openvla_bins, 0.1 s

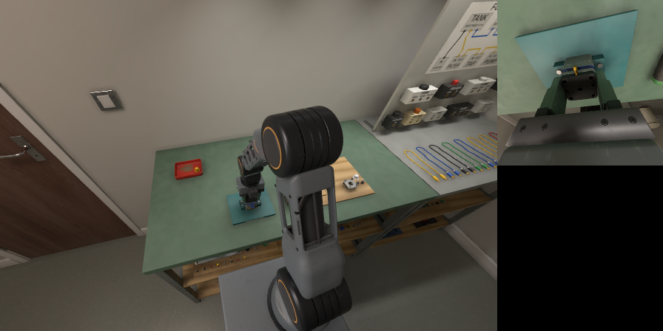R 6 123 761, 0 69 73, 97 -19 18, 48. Base. Head -15 47. Camera 714, 0 -68 -73

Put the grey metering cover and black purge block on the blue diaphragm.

128 129 129 128 128 128 109 128 128 128 128 128
